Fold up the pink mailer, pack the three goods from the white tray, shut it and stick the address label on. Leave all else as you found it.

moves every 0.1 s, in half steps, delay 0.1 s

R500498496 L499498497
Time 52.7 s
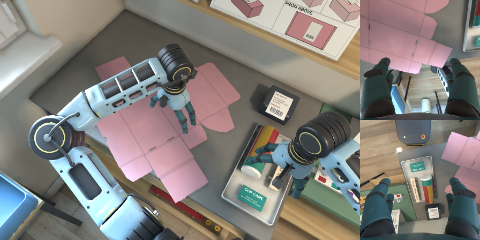C561 R572658302500600500424500565112t519434631i519566631m481566631r481434631e608617235 L505669349500600500576500435112t519566631i519434631m481434631r481566631e442634310

B500502500
B499509502
L499500497 B498517504
R495500502 B498526505
B497534506
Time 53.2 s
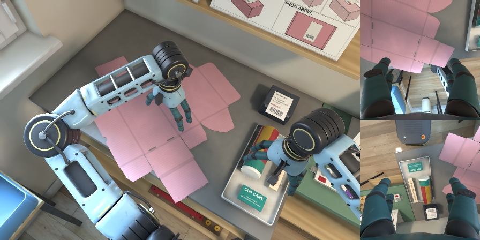C561 R568658305500600500423500564112t519434631i519566631m481566631r481434631e604617238 L500669352500600500577500436112t519566631i519434631m481434631r481566631e438634311

B496541508
B496546509
B496551510
B495555511
B494558511
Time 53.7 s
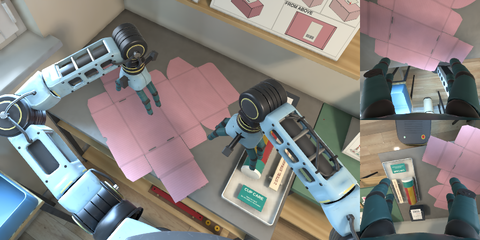C561 R544658321500600500421500561112t519434631i519566631m481566631r481434631e585617254 L475669365500600500579500439112t519566631i519434631m481434631r481566631e417634322

B494559511
B495559511
B495557511
B495554511
B495550510
